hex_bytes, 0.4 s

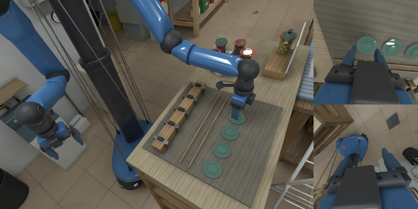R -470 584 364, 0 100 0, -86 0 -52, 94. L 234 662 512, 0 100 0, -62 0 -79, 56. Base. Camera 719, -14 73 67, 98 19 0

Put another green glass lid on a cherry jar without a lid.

80080080080080080000081C82284C8017FE811676800800800
